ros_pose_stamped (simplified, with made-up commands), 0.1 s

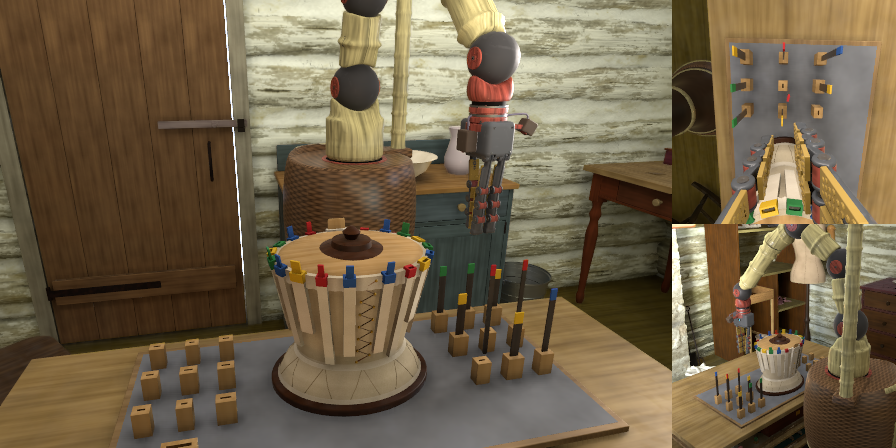R 557 -41 293, 1 0 -100, 98 -20 1, 23. Base. Camera 1141 -642 551, -84 44 -32, 47 88 0
pose: {position: {x: 0.5569, y: -0.0414, z: 0.2932}, orientation: {x: 0.774, y: 0.634, z: 0.002, w: 0.002}}
gripper: {position: 0.0228}
base: {forward: 0.0000, left: 0.0000, turn_left: 0.000}

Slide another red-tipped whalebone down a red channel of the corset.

pose: {position: {x: 0.5733, y: -0.0126, z: 0.2655}, orientation: {x: 0.791, y: 0.612, z: 0.000, w: 0.000}}
base: {forward: -0.0001, left: -0.0001, turn_left: 0.000}
